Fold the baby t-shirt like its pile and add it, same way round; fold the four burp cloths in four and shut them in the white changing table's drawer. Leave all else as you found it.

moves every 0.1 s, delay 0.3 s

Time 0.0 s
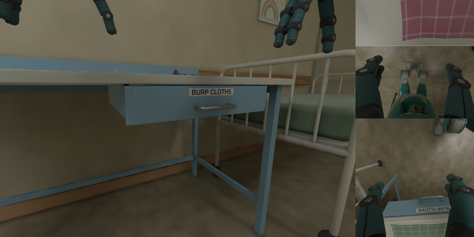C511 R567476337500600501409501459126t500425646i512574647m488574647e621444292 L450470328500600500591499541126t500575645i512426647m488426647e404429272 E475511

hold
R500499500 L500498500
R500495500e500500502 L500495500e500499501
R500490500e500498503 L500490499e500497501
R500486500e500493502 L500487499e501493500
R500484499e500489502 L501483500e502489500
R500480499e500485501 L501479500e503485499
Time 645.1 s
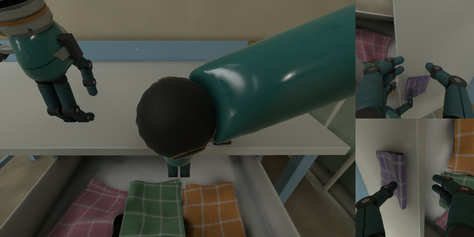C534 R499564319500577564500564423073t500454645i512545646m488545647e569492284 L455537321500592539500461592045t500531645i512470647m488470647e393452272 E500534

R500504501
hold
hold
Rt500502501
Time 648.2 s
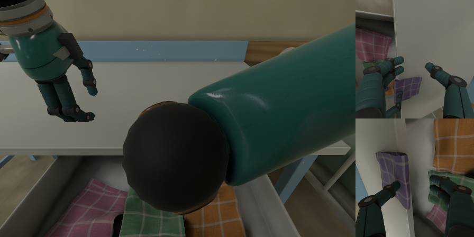C534 R499564308500577564500564423062t500460645i512539646m488540647e569494283 L455537321500592539500461592045t500531645i512470647m488470647e393452272 E500534

R500498503t500505500i500495500m500495500
R500499503t500504500i500495500m500495500
R500499503t500504501i500496501m500495501
R500499503i500496500m500495500
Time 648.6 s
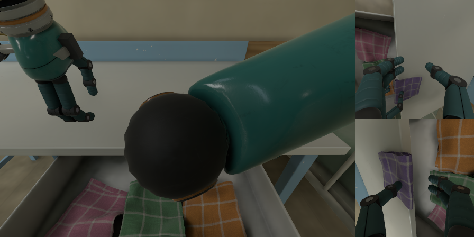C534 R499563310500577564500564423051t500467645i512534646m488535646e569493283 L455537321500592539500461592045t500531645i512470647m488470647e393452272 E500534

R500499503t500504500i500495500m500495500
R500499503t500504500i500495500m500495500
R500498503t500505500i500495500m500495500
R500498503t500505500i500495500m500495500
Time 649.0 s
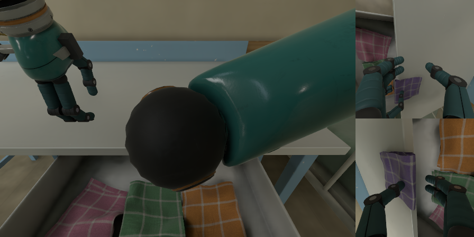C534 R499563311500577564500564423041t500471646i512529647m488529647e569492284 L455537321500592539500461592045t500531645i512470647m488470647e393452272 E500534

R500499502t500502500i500499500m500498500
R500499502t500507498i500495499m500494499
R500499502t500505500i500495500m500495500
R500498502m500495500
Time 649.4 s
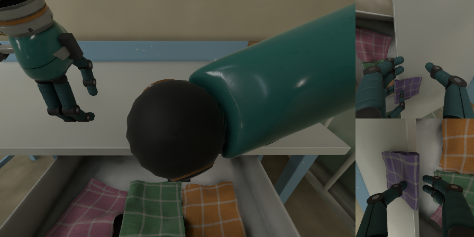C534 R499562312500577564500564423030t500477645i512524646m488523647e569491284 L455537321500592539500461592045t500531645i512470647m488470647e393452272 E500534

R500498502t500503501i500496501m500496501
Ri500496500m500496500
R500498501t500505499i500496499m500496499
R500497499t500511496i500492497m500491497
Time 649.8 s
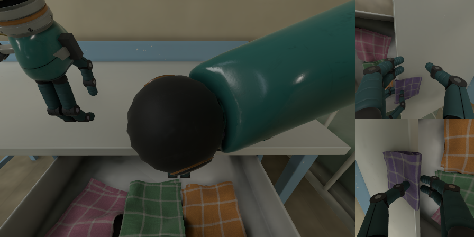C534 R499561313500577564500564423020t500481645i512519646m488518647e569491284 L455537321500592539500461592045t500531645i512470647m488470647e393452272 E500534

R500497498t500515494i500489496m500488496
R500497498i500490497
R500497499t500508497i500493498m500493498
Rt500507497i500494498m500494498
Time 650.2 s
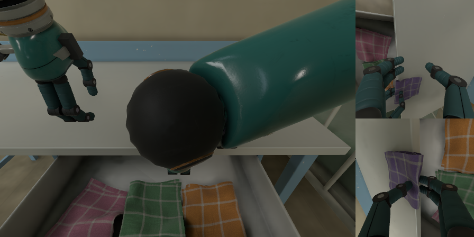C534 R499560313500577564500564423006t500489643i512513645m488512645e569490284 L455537321500592539500461592045t500531645i512470647m488470647e393452272 E500534

R500499500t500507497m500494498
Rt500507497i500494498
R500499500
Rt500507497
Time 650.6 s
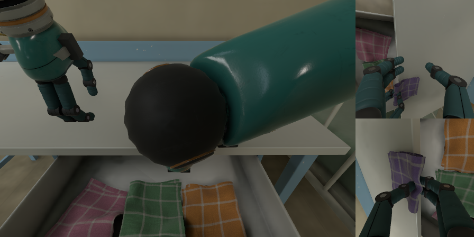C534 R499559313500577564500564423000t500494642i512508644m488507644e570490284 L455537321500592539500461592045t500531645i512470647m488470647e393452272 E500534

Ri500494498m500494497
hold
Rt500508497
R500499499m500493498
R500495497499500500500i500493498
R500491496497500500500m500492497
R500488495496500500500t500509496i500492497
R500488493496500500500
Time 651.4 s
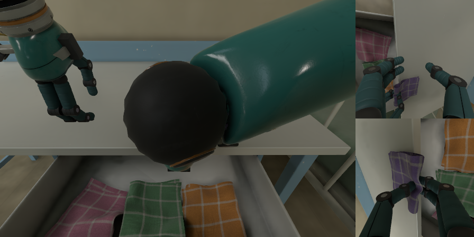C534 R499559313500577564500564423000t500495642i512508644m488508645e570490284 L455537321500592539500461592045t500531645i512470647m488470647e393452272 E500534

R500488493497500500500m500492497
R500488493497500500500i500492497
R501487493497500500500
R503487492497500500500m500491496e502489502
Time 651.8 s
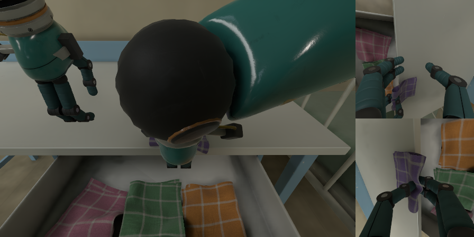C534 R499554310500580560500560420000t500495643i512508645m488507645e571487285 L455537321500592539500461592045t500531645i512470647m488470647e393452272 E500534

R505487491497500500500
R506487490
R508488490498501499500
R509489491497501500500
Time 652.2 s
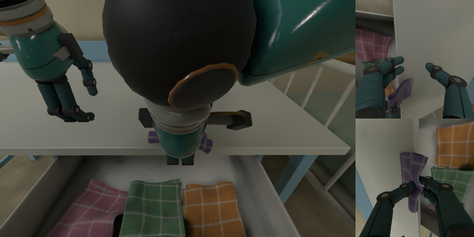C534 R500549307500582557500557418000t500495643i512508645m488507645e572483286 L455537321500592539500461592045t500531645i512470647m488470647e393452272 E500534

R510492493497500500500
R510495496498500500500
R511499498
R512503499499500500500
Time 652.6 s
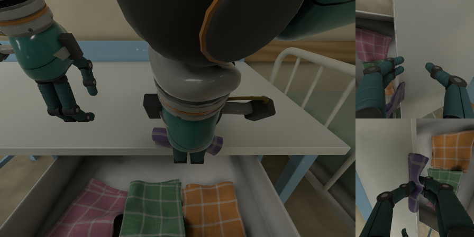C534 R503543302500584554500554416000t500495643i512508645m488507645e575480286 L455537321500592539500461592045t500531645i512470647m488470647e393452272 E500534

R514506501
R515508502
R515511502
R514512502
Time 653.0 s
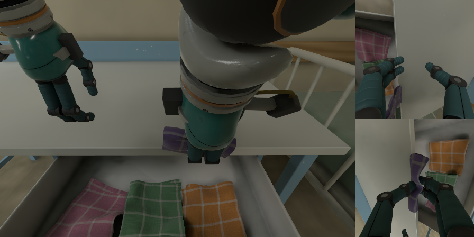C534 R508543301500585552500552415000t500495643i512508645m488507645e580479285 L455537321501592539500461592045t500531645i512470647m488470647e393452272 E500534

R511512503
R507512504
R504513505501500500500e501504499
R501514506502500500500
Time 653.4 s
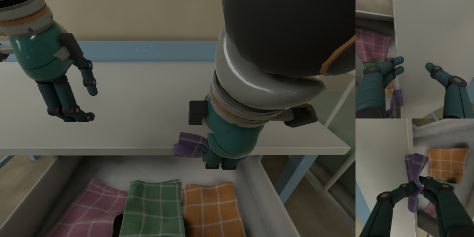C534 R514547302500585552500552415000t500495643i512508645m488507645e587481282 L455537321501592539500461592045t500531645i512470647m488470647e393452272 E500534

R499515508502500500500
R500517509502500500500
R500516508503500500500
R500514506
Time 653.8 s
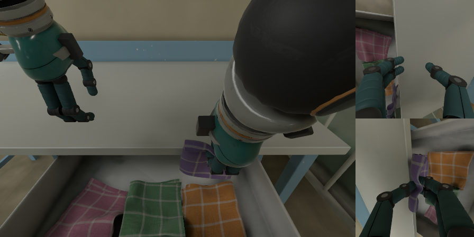C534 R516552304500585553500553415000t500495643i512508645m488507645e588483282 L455537321500592539500461592045t500531645i512470647m488470647e393452272 E500534

R500508504
R500502502
hold
hold
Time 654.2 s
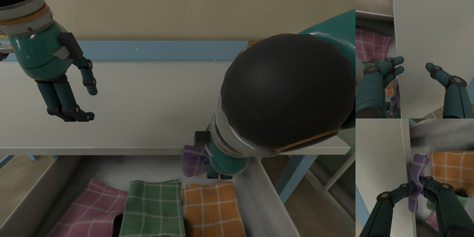C534 R516559308500583556500556417000t500495643i512508645m488507645e587487281 L455537321500592539500461592045t500531645i512470647m488470647e393452272 E500534

hold
hold
hold
hold
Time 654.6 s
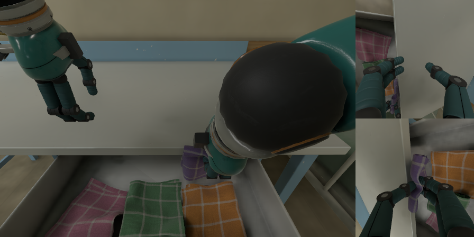C534 R516560308500583556500556417000t500495643i512508645m488507645e587487281 L455537321500592539500461592045t500531645i512470647m488470647e393452272 E500534

hold
hold
hold
hold
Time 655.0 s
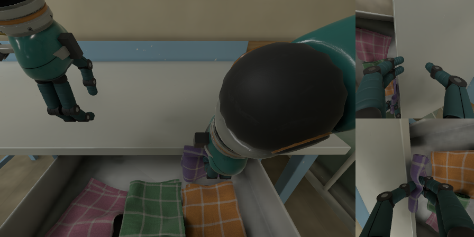C534 R516560308500583556500556417000t500495643i512508645m488507645e587487281 L455537321500592539500461592045t500531645i512470647m488470647e393452272 E500534

hold
hold
hold
hold
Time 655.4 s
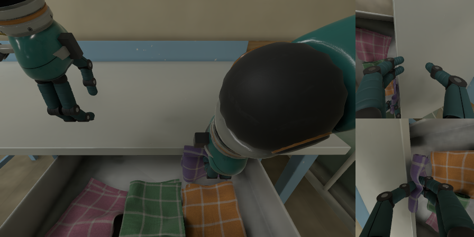C534 R516560308500583556500556417000t500495643i512508645m488507645e587487281 L455537321500592539500461592045t500531645i512470647m488470647e393452272 E500534

hold
hold
R500504500501500500500
R500509500502500500500
R500512500
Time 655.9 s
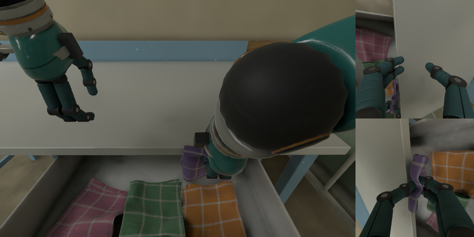C534 R516560308500583556500556417000t500495643i512508645m488507645e587487281 L455537321500592539500461592045t500531645i512470647m488470647e393452272 E500534

R500511500501499500500
R500511498500499500500
R500511496498500500500e497503499
R499510494497500500500
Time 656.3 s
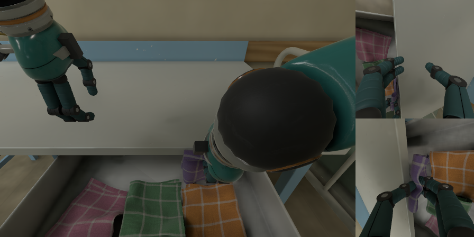C534 R516564309500582558500558418000t500495643i512508645m488507645e587490280 L455537321500592539500461592045t500531645i512470647m488470647e393452272 E500534

R500509492498500500500
R501511489497500500500 L500501500
R500510489497500500500
R500509489497500500500
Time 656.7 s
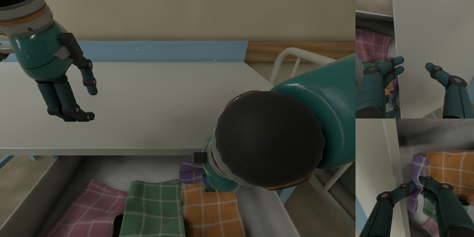C534 R516568307500583555500555417000t500495643i512508645m488507645e586492280 L455537321500592539500461592045t500531645i512470647m488470647e393452272 E500534

R500508490497500500500
R500507489496500500500
R500507489496500500500
R499507489497500500500
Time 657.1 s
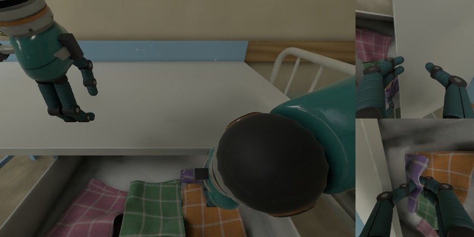C534 R516573302500585552500552415000t500495643i512508645m488507645e586495278 L455537321500592539500461592045t500531645i512470647m488470647e393452272 E500534

R499507488496500500500
R500506488495500500500
R500504489494500500500e500499501
R500504489493500500500e500498501
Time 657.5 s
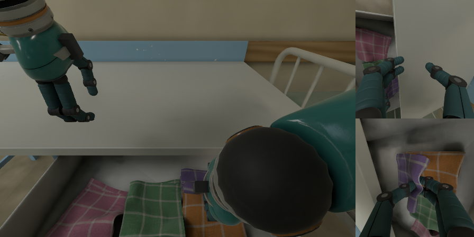C534 R516576297500588547500547412000t500495643i512508645m488507645e586497277 L455537321500592539500461592045t500531645i512470647m488470647e393452272 E500534

R500504491494500500500e501499500
R501502495496500500500e501499500
hold
hold
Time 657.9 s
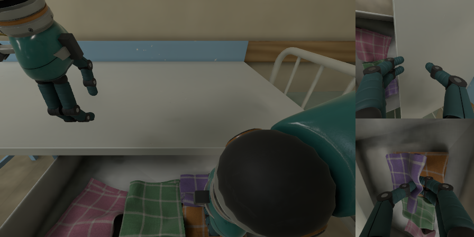C534 R516578292500592539500539408000t500495643i512508645m488507645e586498277 L455537321500592539500461592045t500531645i512470647m488470647e393452272 E500534

hold
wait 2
R500500500498500500500t500508496i500493497m500493497
R500500500496501500500t500501499i500498499m500498499
R500500500494501500500t500491502i500506501m500507501
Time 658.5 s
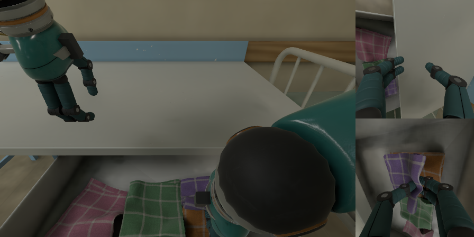C534 R516578291500593537500537407000t500495643i512508645m488507645e586497277 L455537321500592539500461592045t500531645i512470647m488470647e393452272 E500534

R500500500492500500500t500491502
R500500499492500500500t500486502i500511501m500512501
R500500498492500500500t500494501i500505501m500505501
R500499497493500500500t500492500i500508500m500508500
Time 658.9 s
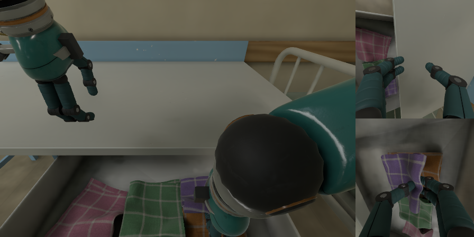C534 R516578291500595530500530405003t500490644i512510645m488510646e586497278 L455537321500592539500461592045t500531645i512470647m488470647e393452272 E500534

R500498497494500500500t500495500i500505500
R500498496495500500500
R500498496495500500500t500497500i500503500m500503500
R500496496496500500500
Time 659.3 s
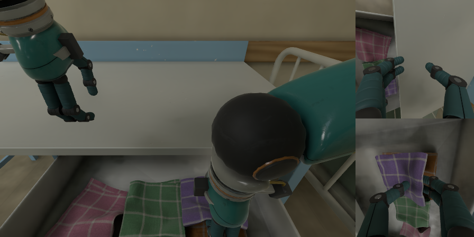C534 R516578289500598519500519402023t500479645i512519646m488519647e587495278 L455537321500592539500461592045t500531645i512470647m488470647e393452272 E500534

R501493497498500500500t500499500
R501490496498500500500
R500488495498500500500e501491503
R499486495498500500500e501490503
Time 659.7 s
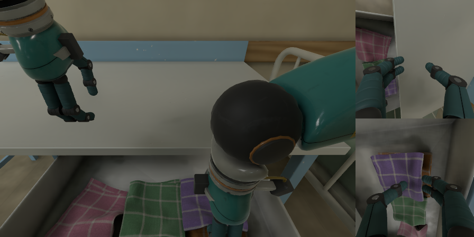C534 R516577288500599513500513401030t500476645i512523646m488523646e587494279 L455537321500592539500461592045t500531645i512470647m488470647e393452272 E500534

R499485496e501491503
R499483497499500500500e501490503
R499482496
R498478497499500500500
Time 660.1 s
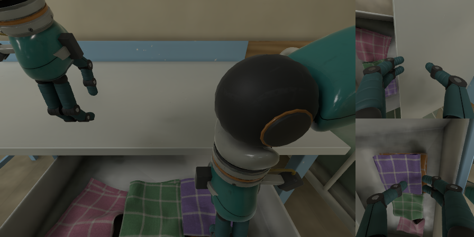C534 R516571286500599511500511401030t500476645i512523646m488523646e588491279 L455537321500592539500461592045t500531645i512470647m488470647e393452272 E500534

R497477497
R496476497
R496475497499500500500
R497477498
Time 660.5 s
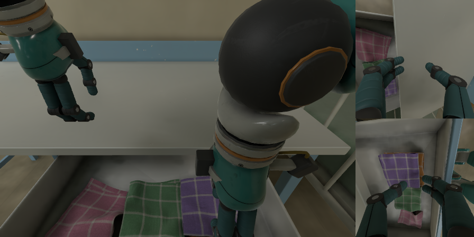C534 R515562284500600509500509400030t500476645i512523646m488523646e588486281 L455537321500592539500461592045t500531645i512470647m488470647e393452272 E500534

R497481498
R498490498
R499496500
hold
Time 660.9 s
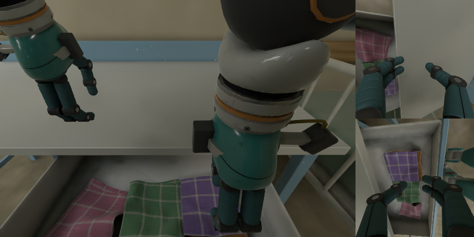C534 R514552283500600509500509400030t500476645i512523646m488523646e588480282 L455537321500592539500461592045t500531645i512470647m488470647e393452272 E500534

hold
L502504491497500500500t500496500i500505500m500504500
L503508482495500501500t500488500i500512500m500512500
L504510477494500501500t500488500i500512500m500512500e503501502
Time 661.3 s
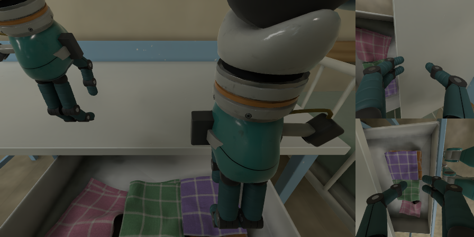C534 R514550283500600508500508400030t500476645i512523646m488523646e588479283 L455537321500592539500461592045t500531645i512470647m488470647e393452272 E500534

L505511475493500500500t500498500i500502500m500501500e503501502
L505511474493500500500t500495499i500505499m500504499e502503502
L505513474493500500500t500496500i500504500m500504500e502505503
L505513476493500500500t500496499i500504499m500504499
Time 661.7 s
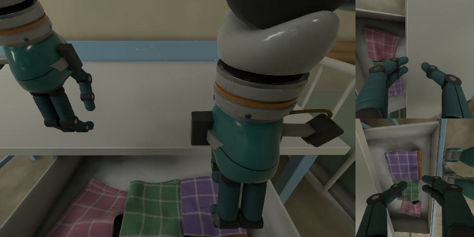C534 R514550283500600509500509400030t500476645i512523646m488523646e588479282 L456540313500595532500468595024t500521645i512480647m488480647e393453272 E500534

L505513477493500500500t500491497i500508498m500508498
L504514480493500500500t500499500i500502500m500501500
L503515484494500500500t500496499i500504499m500503499
L503518487495500500500t500499502i500503501m500502501
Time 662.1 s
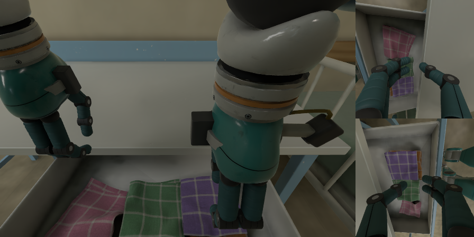C534 R514550283500600508500508400030t500476645i512523646m488523646e588479283 L459546302500598522500478598018t500517645i512483646m488482646e394454274 E500534

L503520489495500500500m500503501
L503523491496500500500t500498501m500503501
L504525492496500500500t500500501i500501500m500500501e507515505
L503527492496500500500t500494498i500505499m500504499e508516505
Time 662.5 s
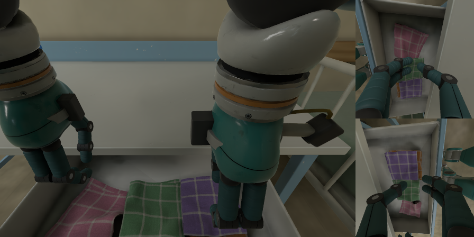C534 R514550283500600508500508400030t500476645i512523646m488523646e588479283 L460553295500599513500487599009t500513645i512488646m488486646e396459275 E500534

L502527493496500500500t500499500i500501500m500502500e507517504
L502525494496500499500t500495498i500503499m500505498e505517503
L501522496497500499500t500501501i500499501m500501500e505515502
L500519497498500500500
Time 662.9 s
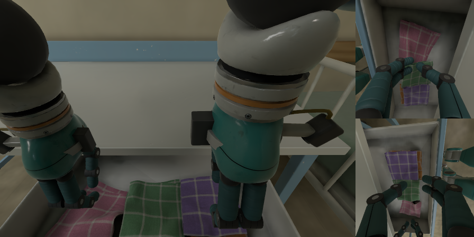C534 R514550283500600509500509400030t500476645i512523646m488523646e588479282 L461564291500600507500493600003t500510645i512491646m488489646e399466277 E500534

L500518498
L500517498i500499500
L500516499t500501500
L500514499
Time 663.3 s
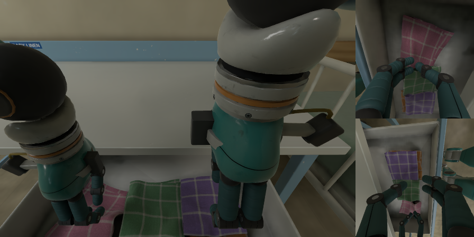C534 R514550283500600509500509400030t500476645i512523646m488523646e588479283 L462574290500600503500497600003t500510645i512491647m488490646e401472278 E500534

L500513499
L501510498
L500507497
L500503496
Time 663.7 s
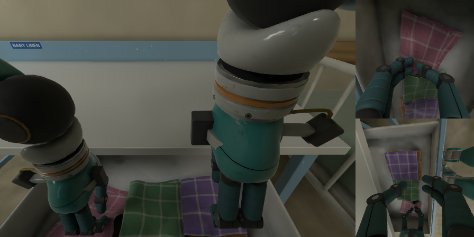C534 R514550283500600508500508400030t500476645i512523646m488523646e588479283 L462581289500600503500497600004t500511645i512490647m488490646e402478278 E500534

L500501494
L500500493
L499501494
hold
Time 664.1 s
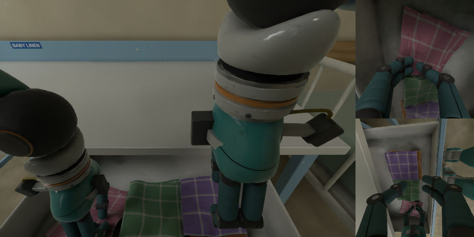C534 R514550283500600508500508400030t500476645i512523646m488523646e588479283 L462583288500600503500497600004t500511645i512490647m488490646e403480278 E500534

L500500499
hold
hold
hold
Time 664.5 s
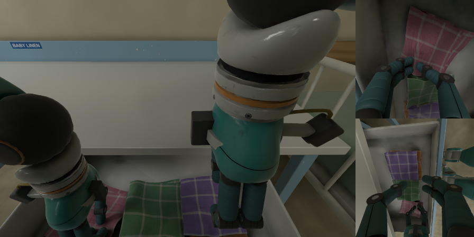C534 R514550283500600508500508400030t500476645i512523646m488523646e588479283 L462583285500600503500497600004t500511645i512490647m488490646e402481278 E500534

hold
L501501499
L501502499
L501502499
L501501499
hold
Lt500503500i500497500m500497500
L500493500
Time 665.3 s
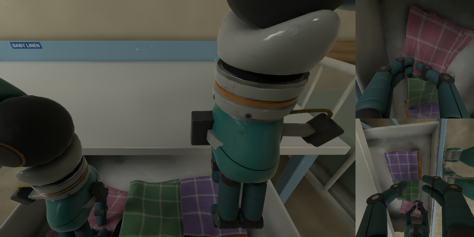C534 R514550283500600508500508400030t500476645i512523646m488523646e588479283 L462584285500600503500497600004t500511645i512490647m488490646e403481278 E500534

L499486501e498488501
L499482502e497484501
L499481501e497485500
L499481501
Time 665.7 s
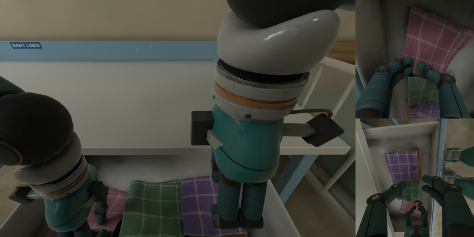C534 R514550283500600508500508400030t500476645i512523646m488523646e588479283 L462582285500600503500497600009t500514645i512488647m488488646e402481278 E500534

L499480502t500504500i500496500m500495500
L498479503502500500500t500512500i500487500m500487500
L496477505505500500500t500516500i500484500m500483500
L493476507506500500500i500487500m500487500
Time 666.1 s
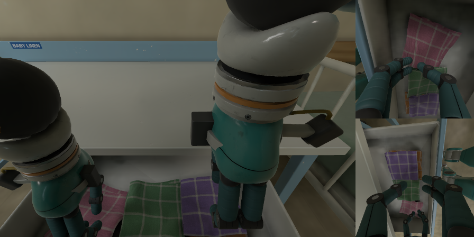C534 R514550283500600508500508400030t500476645i512523646m488523646e588479282 L462574286500600503500497600010t500514646i512487647m488487646e401474278 E500534

L490475508506500500500
L488475510506500500500e488479492
L487475512506500500500
L486475512506500500500
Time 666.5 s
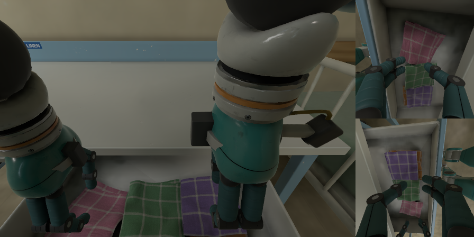C534 R514550283500600508500508400030t500476645i512523646m488523646e588479282 L460563288500599510500490599041t500530646i512472647m488471646e397468276 E500534

L486474512506500500500
L486475512505500500500
L487478511505500500500
L488479510506500500500
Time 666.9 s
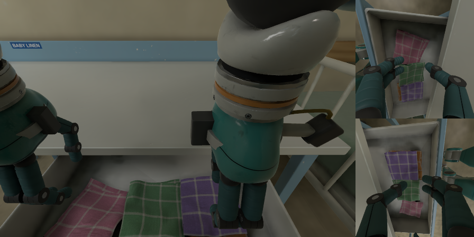C534 R514550283500600508500508400030t500476645i512523646m488523646e588479283 L454552293500598519500481598044t500531646i512470647m488470646e391459271 E500534

L490482508506500501500e492487489
L495489505e497491495
L499497502501500500500e499497499
hold
